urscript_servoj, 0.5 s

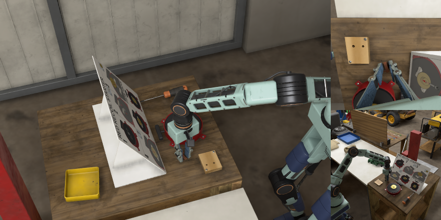R joints -22 57 -49 82 45 62 38, 604 -75 25, 0 0 -100, 96 29 0, 22. Torso joints 394. Base. Camera 886 922 1434, -14 -65 -75, -97 26 -4
servoj([-0.3774, 0.9874, -0.8480, 1.4326, 0.7900, 1.0846, 0.6561])
rq_move(214)
set_torso([0.394])
set_base([0.000, 0.000, 0.0000])

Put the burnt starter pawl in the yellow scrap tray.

servoj([-0.3754, 0.9922, -0.8445, 1.4321, 0.7923, 1.0801, 0.6551])
rq_move(255)
set_base([0.000, 0.000, -0.0001])
